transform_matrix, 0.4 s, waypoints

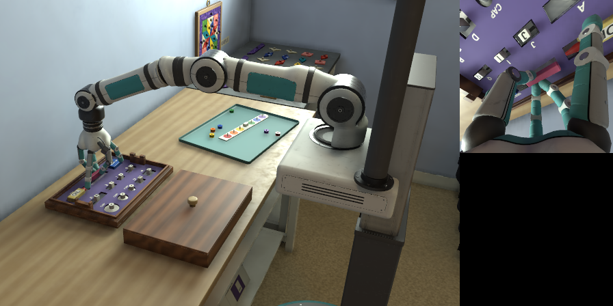R 796 72 49, 0 0 -100, 100 0 0, 10, tips 0 -14 146, 100 -32 140, 7 10 145, -8 10 146, -89 -29 145. Base. Camera -75 1198 866, 30 -83 -48, -93 -36 4
matrix: -0.003 1.000 -0.002 0.796 1.000 0.003 -0.004 0.072 -0.004 -0.002 -1.000 0.049; gripper: 0.010; thumb: 0.000 -0.014 0.146; index: 0.100 -0.032 0.140; middle: 0.007 0.010 0.145; ring: -0.008 0.010 0.146; little: -0.089 -0.029 0.145
base: 0.000 0.000 0.000

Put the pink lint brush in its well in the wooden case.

matrix: -0.003 1.000 -0.002 0.795 1.000 0.003 -0.004 0.070 -0.004 -0.002 -1.000 0.049; gripper: 0.000; thumb: 0.000 -0.003 0.140; index: 0.100 -0.033 0.140; middle: 0.005 0.001 0.141; ring: -0.007 0.001 0.142; little: -0.090 -0.029 0.145
